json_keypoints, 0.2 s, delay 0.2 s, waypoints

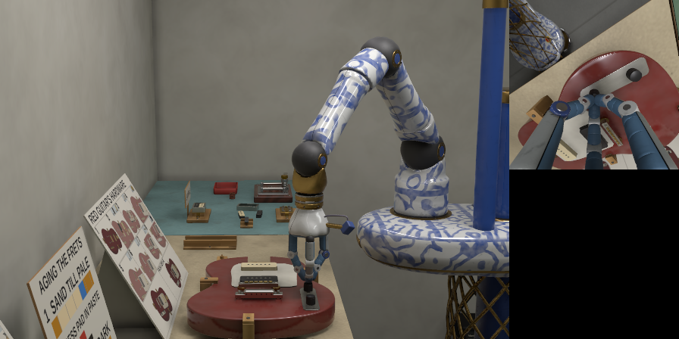R 381 373 92, 0 0 -100, 87 49 0, 0, tips 0 -7 147, 7 5 147, -7 4 148. Base. Camera 484 1850 600, 1 -98 -19, -100 -1 -1
{"arm": {"points": [380.4, 373.1, 212.2, 372.0, 368.6, 92.2, 389.4, 378.4, 92.2], "thumb": [0.0, -7.3, 147.5], "index": [7.3, 4.5, 147.3], "middle": [-6.8, 4.2, 147.7]}, "base": [0.0, 0.0, 0.000]}

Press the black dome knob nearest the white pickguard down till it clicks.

{"arm": {"points": [380.3, 373.7, 205.8, 371.9, 368.8, 85.8, 389.3, 378.5, 85.9], "thumb": [0.0, -3.0, 144.8], "index": [1.6, 0.7, 144.3], "middle": [0.2, 0.0, 143.8]}, "base": [-0.1, 0.3, 0.000]}
